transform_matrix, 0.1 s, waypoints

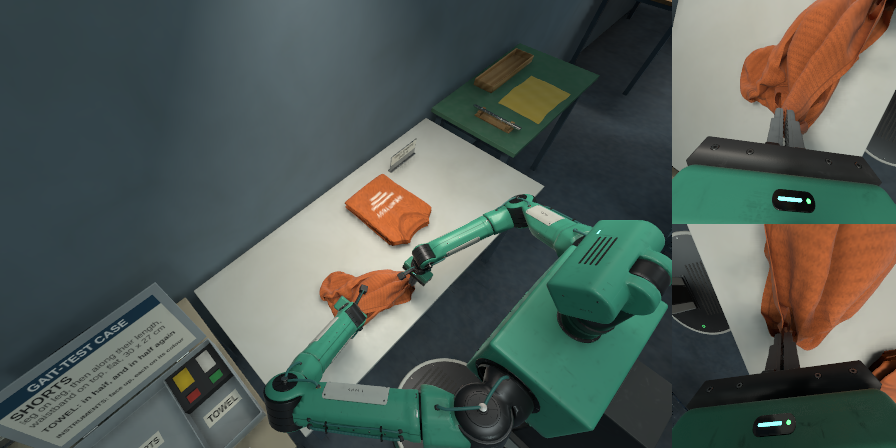R 475 -136 874, 3 7 -100, 100 -1 3, 2. L 550 149 965, 38 -32 -87, -92 -20 -33, 4. Base. Camera 182 487 2240, 44 -36 -82, -68 -73 -4
right matrix: 0.005 0.999 0.032 0.475 0.997 -0.007 0.071 -0.136 0.071 0.031 -0.997 0.874; gripper: 0.002
left matrix: 0.063 -0.922 0.382 0.550 -0.927 -0.196 -0.320 0.149 0.370 -0.334 -0.867 0.965; gripper: 0.004
base: 0.000 0.000 0.000

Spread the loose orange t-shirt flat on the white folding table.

right matrix: 0.004 0.999 0.036 0.482 0.997 -0.007 0.076 -0.137 0.077 0.035 -0.996 0.890; gripper: 0.000
left matrix: 0.068 -0.920 0.387 0.551 -0.930 -0.198 -0.309 0.149 0.361 -0.339 -0.869 0.966; gripper: 0.000
